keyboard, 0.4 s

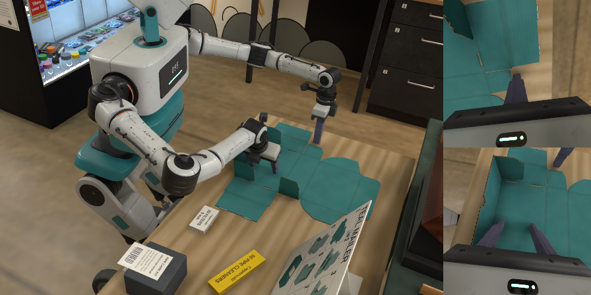R 179 920 1138, 24 86 45, 89 0 -46, 72. L 388 920 1299, 0 100 0, 46 0 89, 0. Base. Camera 939, 2 60 80, 100 -4 0

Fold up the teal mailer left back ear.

L> d1 f5 w2
